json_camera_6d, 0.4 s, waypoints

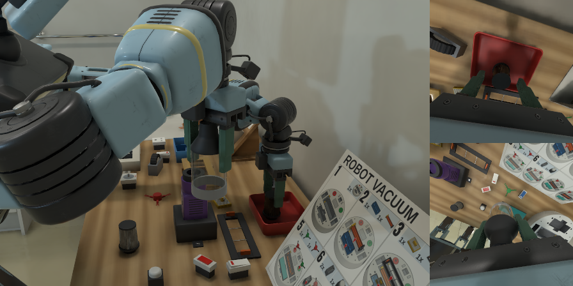R -10 25 672, 1 93 37, 77 23 -60, 57. L 144 128 1036, 0 93 37, 20 36 -91, 70. Base. Camera 1351, 0 -93 -37
{"right": {"position": [-0.010, 0.025, 0.672], "rotation": [0.640, -0.286, 0.713, 0.768, 0.231, -0.597], "gripper": 0.057}, "left": {"position": [0.144, 0.128, 1.036], "rotation": [0.979, -0.073, 0.189, 0.202, 0.358, -0.911], "gripper": 0.070}, "base": [0.000, 0.000, 0.000]}

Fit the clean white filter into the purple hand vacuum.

{"right": {"position": [-0.010, 0.025, 0.672], "rotation": [0.640, -0.286, 0.713, 0.768, 0.230, -0.597], "gripper": 0.048}, "left": {"position": [0.089, 0.084, 1.031], "rotation": [0.979, -0.072, 0.188, 0.202, 0.357, -0.912], "gripper": 0.070}, "base": [0.000, 0.000, 0.000]}
